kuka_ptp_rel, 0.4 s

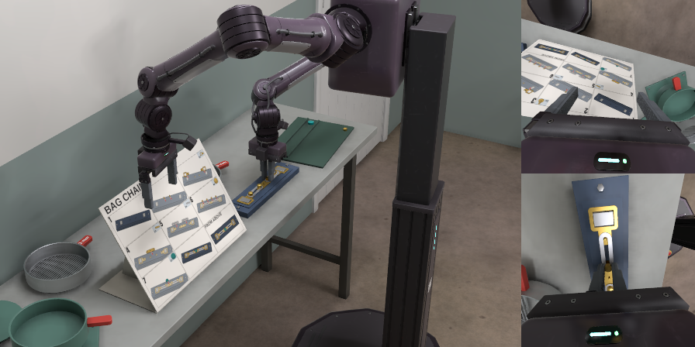R joints 32 26 -70 79 -64 -46 41, 376 -89 41, 0 0 -100, -99 15 0, 13. L joints -43 119 12 97 -53 16 117, 434 463 288, 0 0 -100, 0 100 0, 110. Torso joints 915. Base. Camera -409 1855 1259, 33 -80 -50, -93 -38 -2

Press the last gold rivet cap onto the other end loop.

R: PTP_REL {A1 -0.02, A2 0.13, A3 0.06, A4 0.25, A5 -0.15, A6 -0.05, A7 0.15}
R: GRIP(27.9)
